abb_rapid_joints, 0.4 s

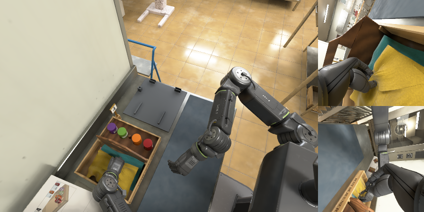R joints 103 22 -84 121 66 -58 7, 428 98 193, 58 6 -81, -4 100 4, 0, tips 12 37 103, 18 44 105, 3 41 105, -10 42 103, -23 43 92. L joints 80 38 -82 59 113 -55 -77, 675 208 23, 34 2 -94, -16 99 -3, 6, tips 13 -33 104, 17 -50 105, 3 -52 105, -11 -48 103, -24 -49 92. Torso joints 668. Base. Camera 391 239 857, 29 -44 -85, -86 -51 -3
T_ROB_R: MoveAbsJ [103.3,22.3,-84.4,120.7,65.9,-57.7,6.7], vmax, fine, tool0;
T_ROB_R: g_MoveTo 0.0;
T_ROB_R: Set_thumb [12.2,36.6,103.4];
T_ROB_R: Set_index [17.9,44.2,105.4];
T_ROB_R: Set_middle [3.1,41.2,105.3];
T_ROB_R: Set_ring [-10.4,41.9,102.5];
T_ROB_R: Set_little [-23.3,43.3,92.2];
T_ROB_L: MoveAbsJ [80.2,38.1,-82.2,59.0,112.8,-54.7,-77.4], vmax, fine, tool0;
T_ROB_L: g_MoveTo 5.6;
T_ROB_L: Set_thumb [13.0,-32.7,103.6];
T_ROB_L: Set_index [17.4,-49.8,104.7];
T_ROB_L: Set_middle [3.1,-52.0,105.1];
T_ROB_L: Set_ring [-10.6,-47.6,102.6];
T_ROB_L: Set_little [-23.7,-48.9,91.9];
Set_torso [667.8];
Set_base [0.0,0.0,0.0];

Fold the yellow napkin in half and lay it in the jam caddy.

T_ROB_R: MoveAbsJ [103.3,22.3,-84.4,120.6,65.9,-57.7,6.6], vmax, fine, tool0;
T_ROB_R: g_MoveTo 0.1;
T_ROB_R: Set_thumb [13.1,39.8,102.6];
T_ROB_R: Set_index [17.6,42.1,104.5];
T_ROB_R: Set_middle [3.4,39.9,104.3];
T_ROB_R: Set_little [-23.3,42.9,92.2];
T_ROB_L: MoveAbsJ [80.2,37.8,-82.3,59.0,112.5,-54.5,-77.1], vmax, fine, tool0;
T_ROB_L: g_MoveTo 0.0;
T_ROB_L: Set_thumb [17.4,-61.5,86.8];
T_ROB_L: Set_index [16.8,-34.2,97.8];
T_ROB_L: Set_middle [4.1,-42.4,101.1];
T_ROB_L: Set_ring [-10.6,-46.7,102.6];
T_ROB_L: Set_little [-22.7,-48.0,91.9];
Set_base [0.1,-0.1,0.0];
